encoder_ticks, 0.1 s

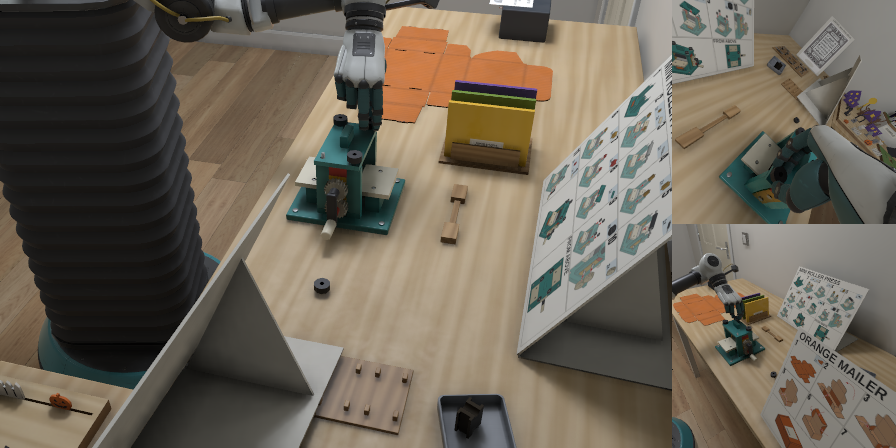R joints 42 -4 58 -40 -102 89, 557 -302 135, -1 0 -100, -7 -100 0, 14, tips 13 31 124, 25 60 126, 6 60 125, -10 43 55, -22 42 50. Torso joints 428. Base. Camera 523 -1340 720, -2 79 -61, 100 1 -1
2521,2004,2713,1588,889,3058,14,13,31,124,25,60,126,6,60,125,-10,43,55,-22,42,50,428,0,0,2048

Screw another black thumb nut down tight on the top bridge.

2609,2010,2557,1626,818,3276,0,16,41,122,23,54,124,6,56,123,-11,43,55,-22,42,50,428,0,0,2048
